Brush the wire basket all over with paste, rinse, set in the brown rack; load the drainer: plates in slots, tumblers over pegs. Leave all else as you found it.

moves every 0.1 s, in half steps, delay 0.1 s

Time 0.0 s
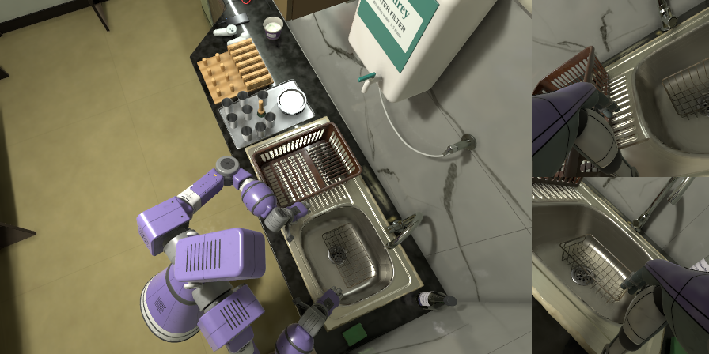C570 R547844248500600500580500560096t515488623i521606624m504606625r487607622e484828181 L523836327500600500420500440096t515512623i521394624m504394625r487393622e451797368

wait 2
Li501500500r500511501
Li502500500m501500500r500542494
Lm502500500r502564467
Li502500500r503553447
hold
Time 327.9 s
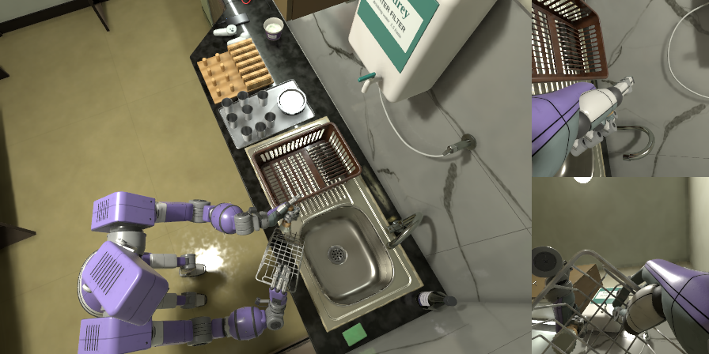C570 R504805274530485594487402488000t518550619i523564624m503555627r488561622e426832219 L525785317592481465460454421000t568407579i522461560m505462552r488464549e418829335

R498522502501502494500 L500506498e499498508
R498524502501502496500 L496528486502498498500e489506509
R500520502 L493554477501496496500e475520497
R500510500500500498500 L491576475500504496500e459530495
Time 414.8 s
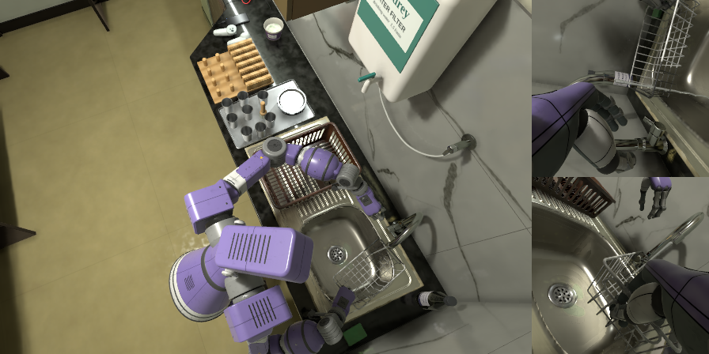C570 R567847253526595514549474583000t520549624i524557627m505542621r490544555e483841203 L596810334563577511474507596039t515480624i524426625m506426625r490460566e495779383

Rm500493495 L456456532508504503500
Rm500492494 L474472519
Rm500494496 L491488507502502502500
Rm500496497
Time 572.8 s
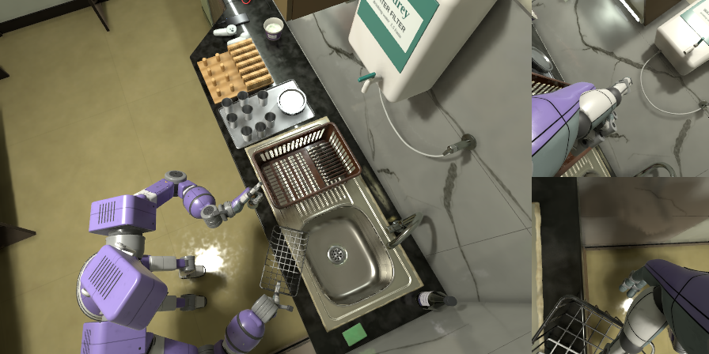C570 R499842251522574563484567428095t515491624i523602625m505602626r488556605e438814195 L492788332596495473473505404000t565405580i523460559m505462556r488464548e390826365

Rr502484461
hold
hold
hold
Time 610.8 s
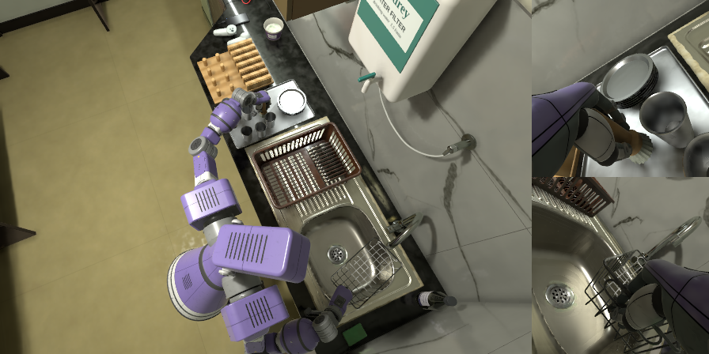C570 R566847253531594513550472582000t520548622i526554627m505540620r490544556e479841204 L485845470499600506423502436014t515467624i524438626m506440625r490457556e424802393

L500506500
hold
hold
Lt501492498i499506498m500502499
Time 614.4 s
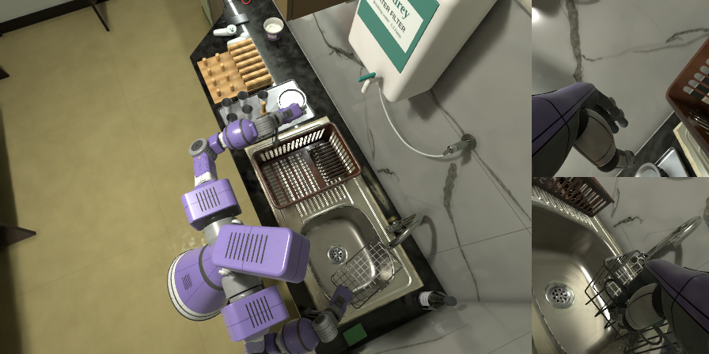C570 R566847253531594513550472582000t520548622i525554627m505540620r490544556e479841204 L528805433526579556414545477034t515478624i524429626m506429625r490460566e425805392

L571486421521530491500
L571490421519534492500
L567494421517534494500
L568498417517536494500
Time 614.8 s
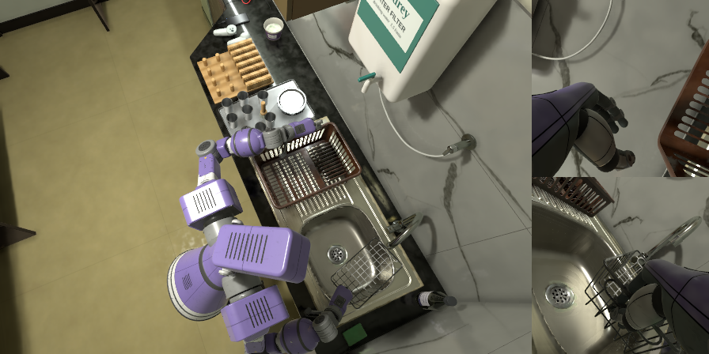C570 R566847253531594513550472582000t520548622i525554627m505540620r490544556e479841204 L544802416544568559414551505034t515478624i524429626m506429625r490460566e432808391

L566500417516536496500
L563504420514536498500
L564508418512538499500
L562512416512538499500
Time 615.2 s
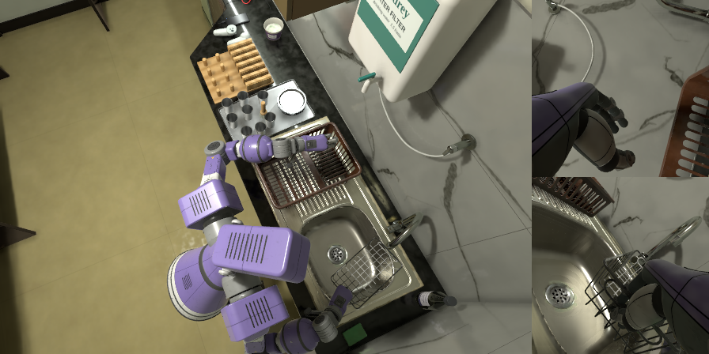C570 R566847253531594513550472582000t520548622i525554627m505540620r490544556e479841204 L559803397560561552421551534034t515478624i524429626m506429625r490460566e441809392

L562514416512536501500
L562516416510536503500
L562518416511536505500
L560522414511536505500
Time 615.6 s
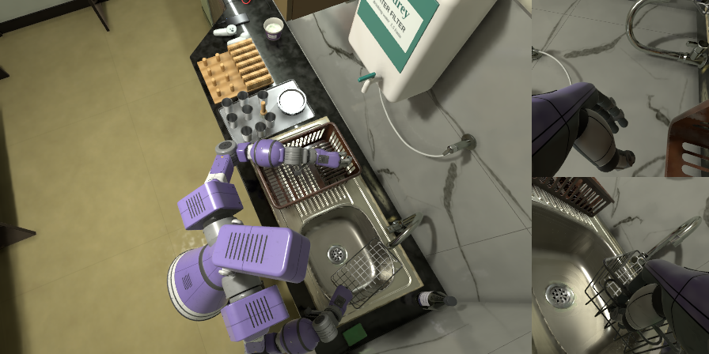C570 R566847253531594513550472582000t520548622i525554627m505540620r490544556e479841204 L572806379572558540432545557034t515478624i524429626m506429625r490460566e453808392

L560526414509536505500
L560528414509534507500
L562528414511532509500
L560530414511530509500
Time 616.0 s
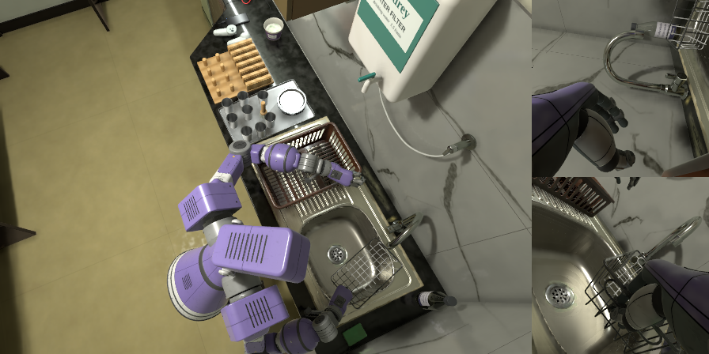C570 R566847253531594513550472582000t520548622i525554627m505540620r490544556e479841204 L586812359577559525447537576034t515478624i524429626m506429625r490460566e468805390

L558532416509528509500
L560534414509528509500
L560534414511526509500
L558536416511524511500
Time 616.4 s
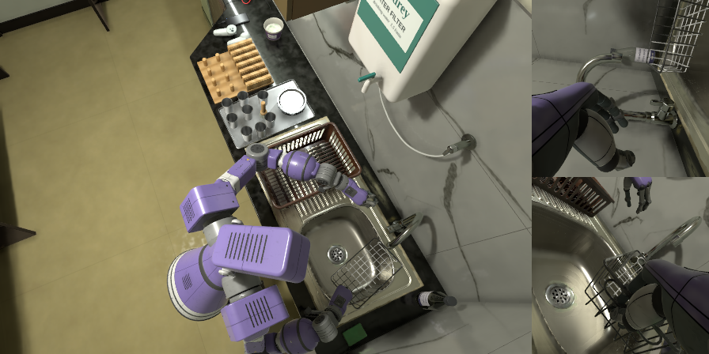C570 R566847253531594513550472582000t520548622i525554627m505540620r490544556e479841204 L599819340577562515461527588034t515478624i524429626m506429625r490460566e485802382

Ri492475488 L558538414511522511500
L558538416511520511500
L558538416513520510500
L550532429511516509500
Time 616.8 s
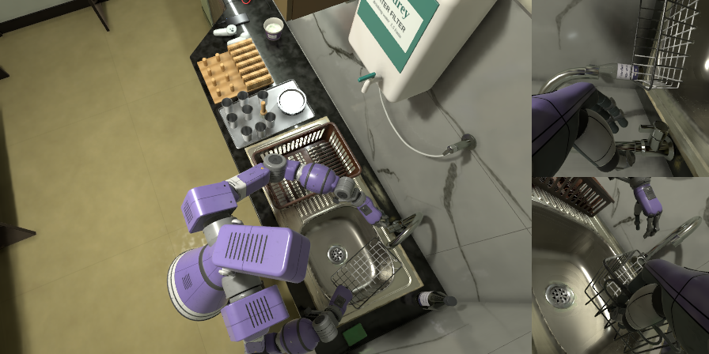C570 R566847253531594513550472582000t520548622i526554627m505540620r490544556e479841204 L611828322574567508474516595034t515478624i524429626m506429625r490460566e502800367

L536524449509510505500
L521514471504506503500
L509504489
hold
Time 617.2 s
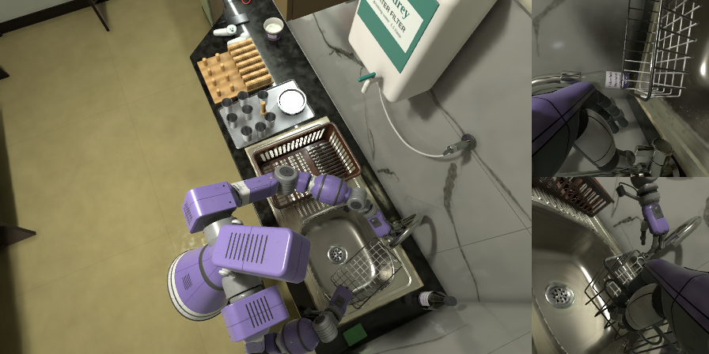C570 R566847253531594513550472582000t520548622i526554627m505540620r490544556e479841204 L616831314572569507479512597034t515478624i524429626m506429625r490460566e509798357

hold
hold
hold
R502498500502502498500i492475488 L508512503497494504500t500502500i500498500m500498500
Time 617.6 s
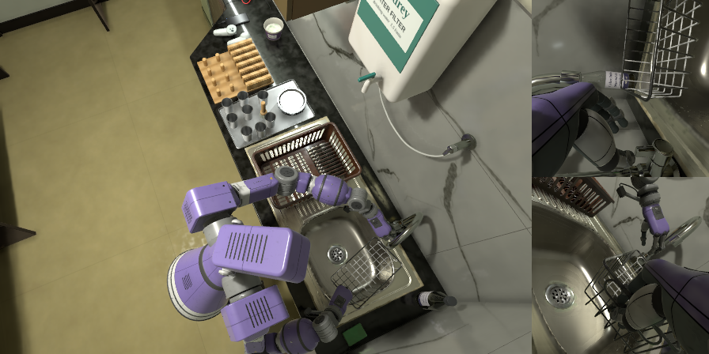C570 R566847253531594513550472582000t520548622i526554627m505540620r490544556e479841204 L616831314572569507479512597034t515478624i524429626m506429625r490460566e509798357

R504498498501506496500 L521524504491486507500t500503500i500497500m500497500
R506498497501506496500 L531532502485482510500
R506498497502504498500 L532532500485482510500
R504498500502504498500 L527518489489488507500
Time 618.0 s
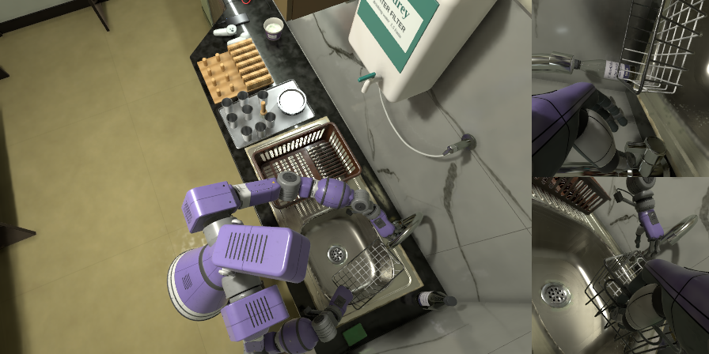C570 R567847253532594513553471580000t520548622i525554627m505540620r490544556e479842205 L622838315566575508467519592040t514480624i524426626m506426625r490460566e513798348

R500498500 L518502480
L511496476e513482476
L509498477500500500500e512482480
L511502476t501496500
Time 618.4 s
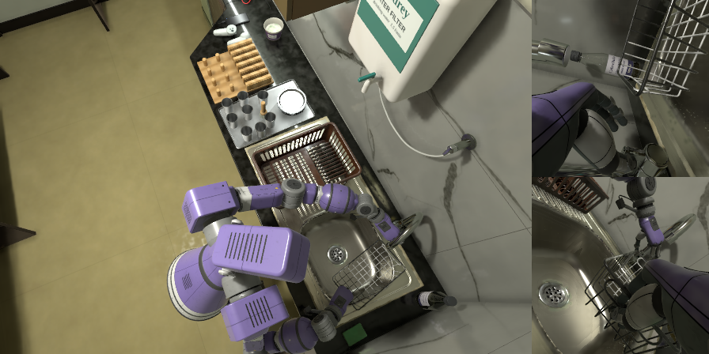C570 R567847253533594512553471579000t520548622i525554627m505540620r490544556e478842206 L625838311565576508465521591043t515484625i524426626m506426625r490460566e516795342

L511506476
L509508479t501495500
L508510481t501494500
L504508485t501494499
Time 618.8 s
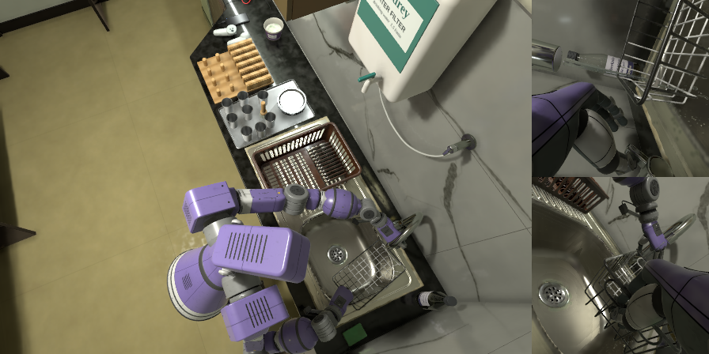C570 R567847253533594512553471579000t520548622i525554627m505540620r490544556e478842206 L627839306565576508465520591042t515483625i524426626m506426625r490460566e518793334

L503504492t501494499
L500498502t501494499
L495488511e496498535
L484474532502502502500t501498500
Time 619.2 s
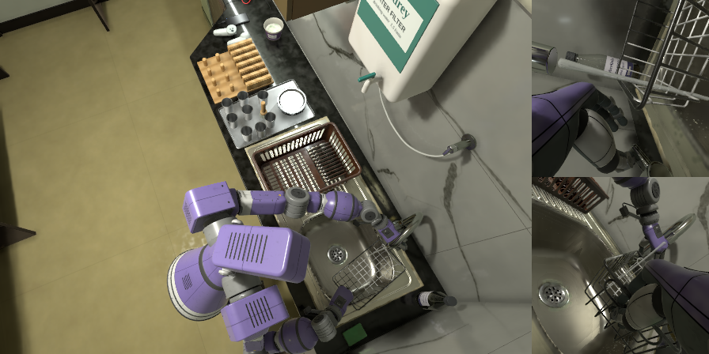C570 R567847253533594512553471579000t520548622i525554627m505540620r490544556e478842206 L627839306565576508465520591037t515477624i524426626m506426625r490460566e518793335

L470460550504504501500t500502501
L457446558504506501500t500504501
L445442557504508503500t500503500
L438440556506508503500
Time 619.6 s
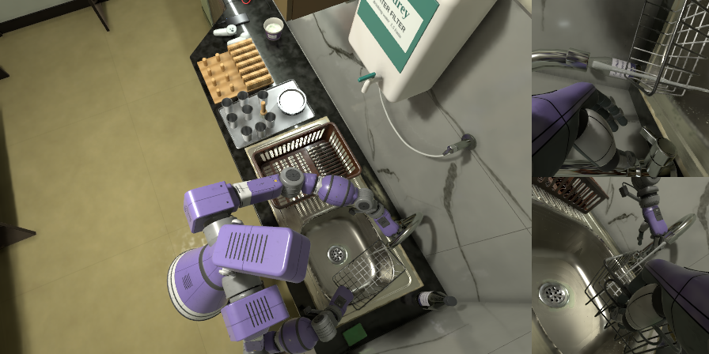C570 R567847253533594513553471579000t520548622i525554627m505540620r490544556e478842206 L618828317564577508468517593039t515480625i524426626m506426625r490460566e512790358

L432438557508510503500
L430434555508510503500e452458583
L428434551508508503500
L427436547508506503500
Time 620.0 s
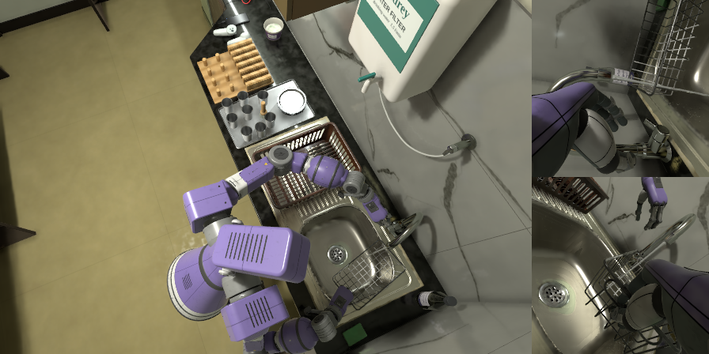C570 R567847253533594513553471579000t520548622i525554627m505540620r490544556e478841206 L603815329563577509474510596040t515480624i524426626m506426625r490460566e501782376

L429442543508506503500
L438448538506504503500
L451462530506504503500
Rm500498498 L472476520
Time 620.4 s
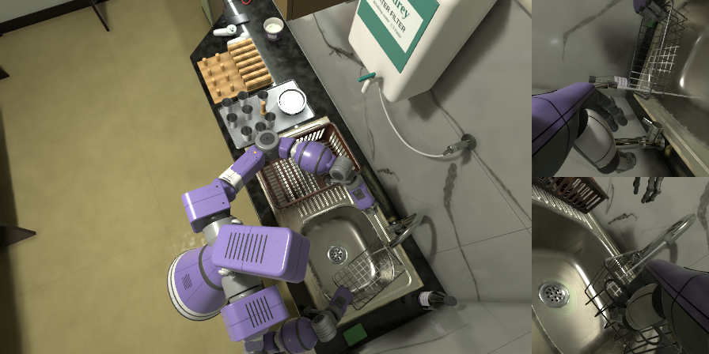C570 R567847253533594513553471579000t520548622i525554627m505540620r490544556e478842206 L590805337562577512477504597040t515480624i524426626m506426625r490460566e491776387

hold
Rm500497497
Rm500494495
hold
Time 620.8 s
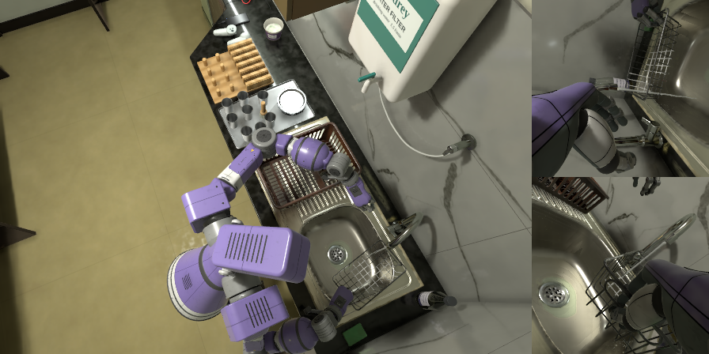C570 R567847253533594512553471579000t519548622i525554627m505540620r490544555e478842206 L589804338562578512477503597040t515480624i524426626m506426625r490460566e490776387

R502494500500498498500m500496497
R504484501498492498500m500497498
R509472505496484497500
R511458507493478495500
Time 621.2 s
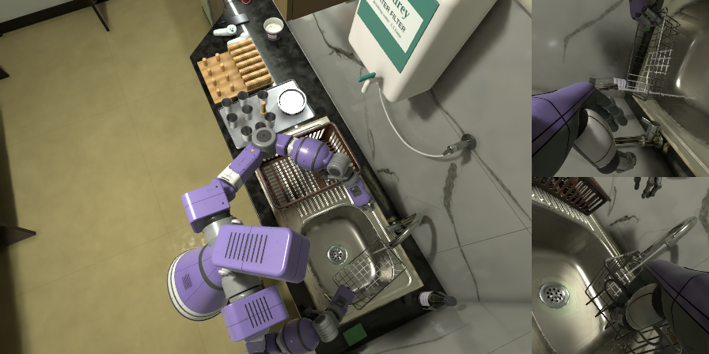C570 R568844253533594512548472583000t519548622i525554627m505540620r490544555e483840203 L589803338562578512477503597040t515480624i524426626m506426625r490460566e490776387

R509454509496476497500e560486479
R502460514502482500500
R494470517507488505500t500526485
R488474520509492509500
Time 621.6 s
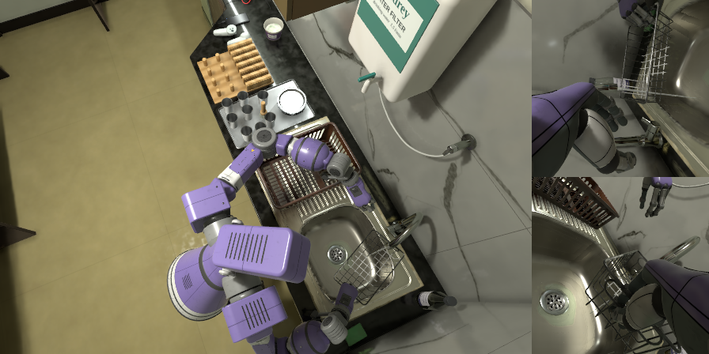C570 R568836256530594516537473589000t519548622i525554627m505540620r490544555e493838200 L589804338562578512477503597040t515480624i524426626m506426625r490460566e490776387

R488480518511494511500
R490484515509496509500
R495490509507498505500
R498494502504498501500
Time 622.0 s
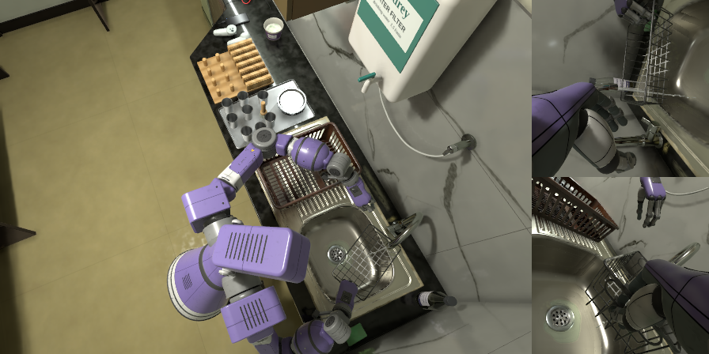C570 R566832259523595522536471589000t519548622i525554627m505540620r490544555e497838200 L589804338562578512477503597040t515480624i524426626m506426625r490460566e490776387

R502496498504498500500
R501496496
R503496496502498500500
R503496496
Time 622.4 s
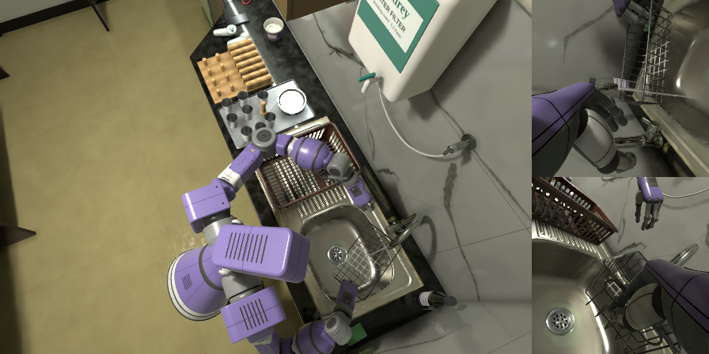C570 R566832259522595524535470589000t519548622i525554627m505540620r490544555e497837200 L589804338562578512477504597040t515480624i524426626m506426625r490460566e490776387

R503496496502498498500
R502496498502496498500
R502498498
R501498496502498500500
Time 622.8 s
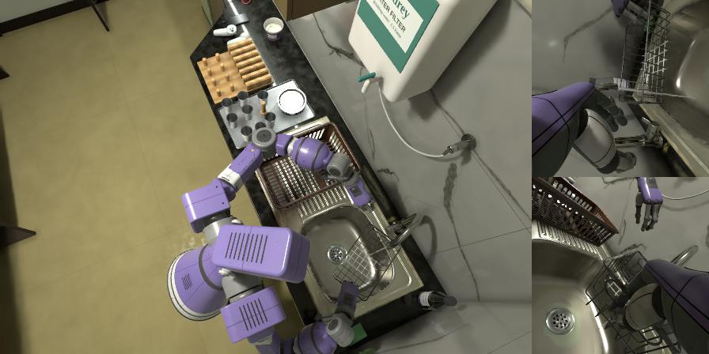C570 R567831258522595524533470589000t519548622i525554627m505540620r490544555e498837199 L589804338562578512477504597040t515480624i524426626m506426625r490460566e490776387

R501496496
R502496498502498500500
R504496498
R504496498502498498500
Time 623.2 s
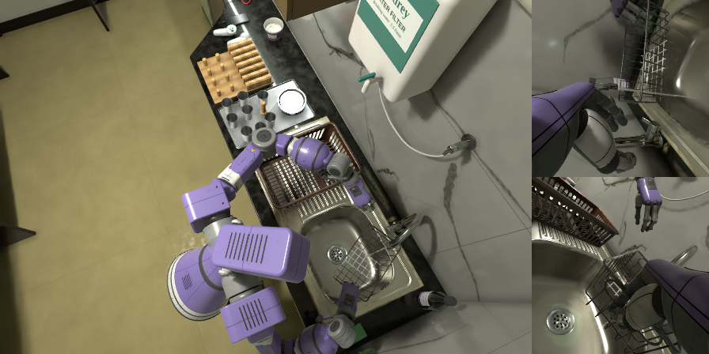C570 R567831258521595525532469590000t519548622i525554627m505540620r490544555e499836199 L589804338562578512477504597040t515480624i524426626m506426625r490460566e490776387

R506496503502500498500
R514496518502506498500
R522496530502512498500e520508528
R529496537502516498500e522510534
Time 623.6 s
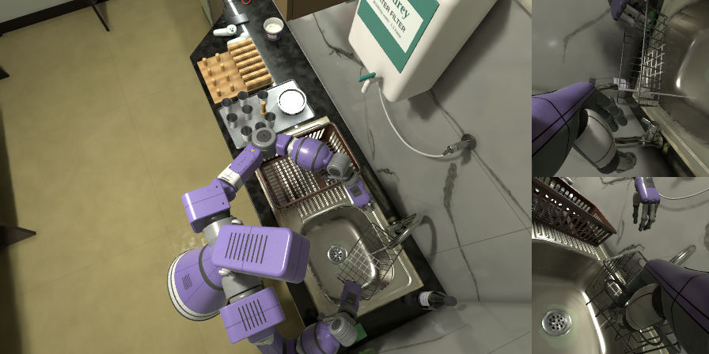C570 R571830261522594524535469588000t519548622i525554627m505540620r490544555e502837201 L589804338562578512477503597040t515480624i524426626m506426625r490460566e490776387

R533496538502516498500e524508535
R537496536502516498500
R534498530502516498500
R527496523502512498500
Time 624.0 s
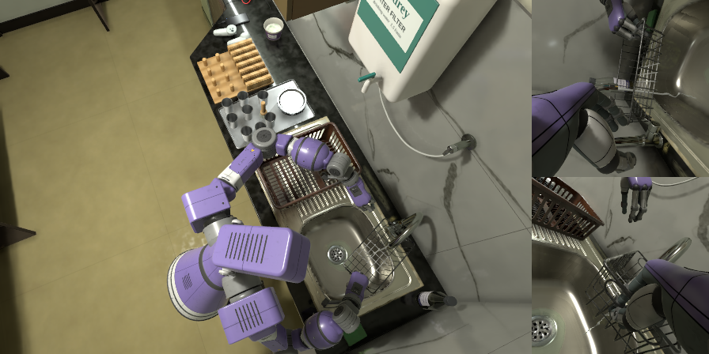C570 R578830268525594522545469583000t519548622i525554627m505540620r490544555e507838208 L589804338562578512477503597040t515480624i524426626m506426625r490460566e490776387

R518496514502506498500
R510496503
R504494498501498496500
R501494496m500497498
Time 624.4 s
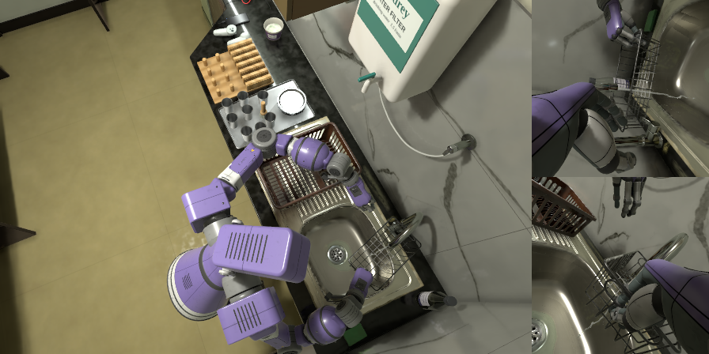C570 R581829270527594521547468582000t519548622i525554627m505540620r490544555e510838210 L589804338562578512477503597040t515480624i524426626m506426625r490460566e490776387

R501496496500496498500
R503496496500496498500
R503494496
R501494496502498498500
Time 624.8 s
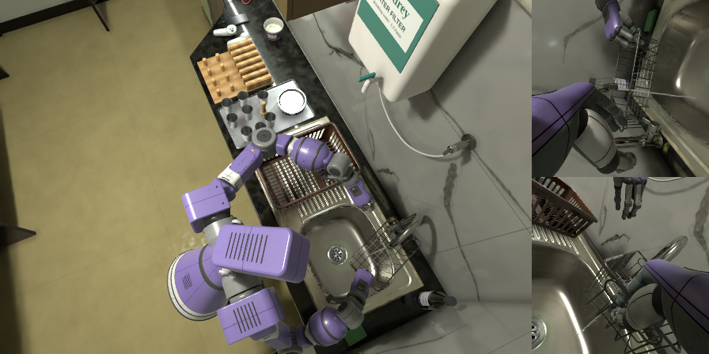C570 R582829269527594521545468584000t519548622i525554627m505540620r490544555e511837209 L589804338562578512477504597040t515480624i524426626m506426625r490460566e490776387

R501496496500496498500
R503496496500496498500
R504494498502496498500
R504494498502496498500
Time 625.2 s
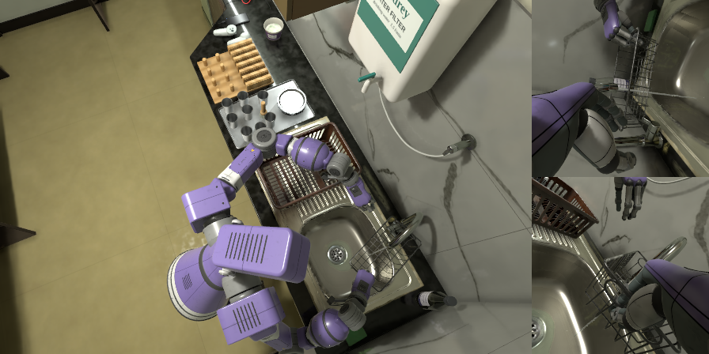C570 R582828268527594522542468585000t519548622i525554627m505540620r490544555e512836208 L589804338562578512477504597040t515480624i524426626m506426625r490460566e490776387

R501494496500496498500
R501494496
R503496496500498498500
hold
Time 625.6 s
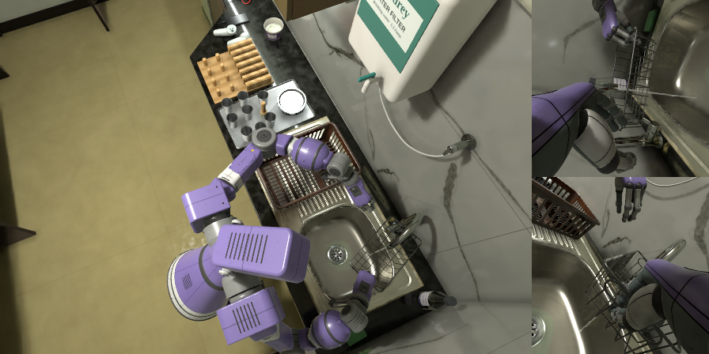C570 R583827267527594522540469586000t519548622i525554627m505540620r490544555e513835207 L589804338562578512477504597040t515480624i524426626m506426625r490460566e490776387

R500498500
hold
R500498500
hold
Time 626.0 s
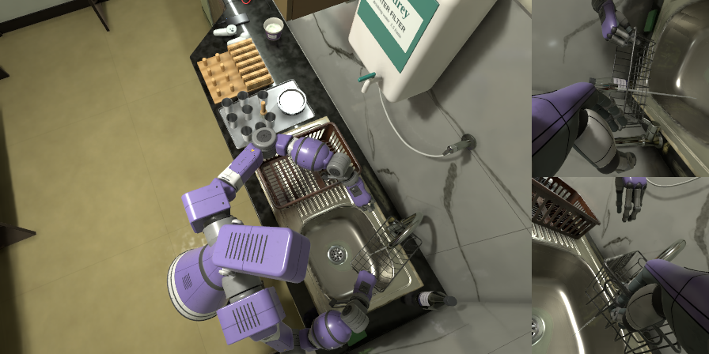C570 R583827267527594522540469586000t519548622i525554627m505540620r490544555e513835207 L589804338562578512477504597040t515480624i524426626m506426625r490460566e490776387

hold
R500502502502492500500
R501504506502486500500
R501508508504478500500
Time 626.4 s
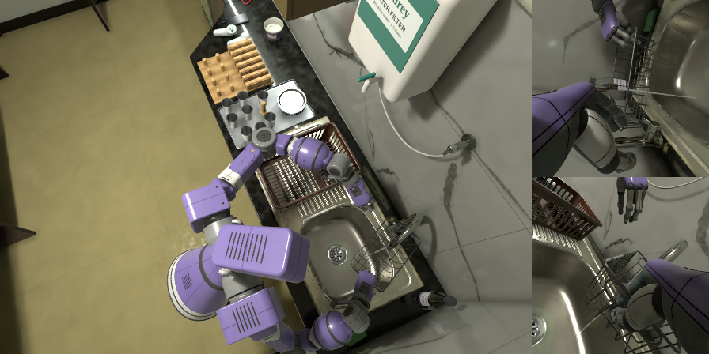C570 R583827268525594523536469588000t520548622i525554627m505540620r490544555e514834207 L589804338562578512477503597040t515480624i524426626m506426625r490460566e490776387

R501510510504472500500
R501512510502470500500
R499512510502470500500e519492508
R495512507502468502500e519492508
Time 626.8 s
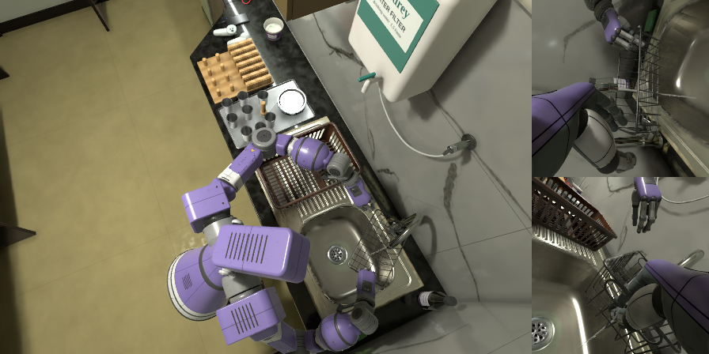C570 R583830270519594529516468593000t519548622i525554627m505540620r490544555e518832207 L589804338562578512477503597040t515480624i524426626m506426625r490460566e490776387

R493512505502468502500e519490506
R493512505502468500500
R495514507502470500500
R510514519502476498500
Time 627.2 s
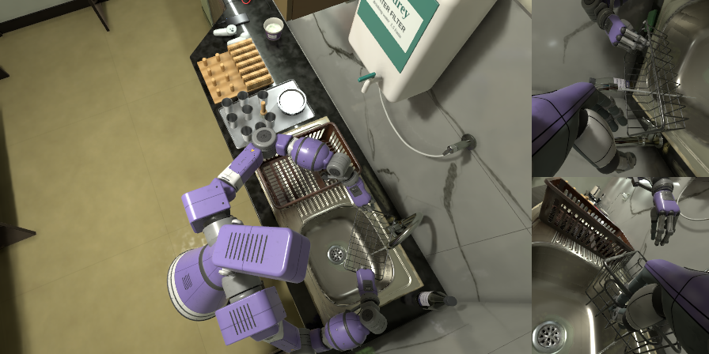C570 R581833271511594533494467594000t519548622i525554627m505540620r490544555e522830208 L589804338562578512477503597040t515480624i524426626m506426625r490460566e490776387

R529516537501480496500
R538514550499482492500
R543514555499484490500
R546508545501484490500
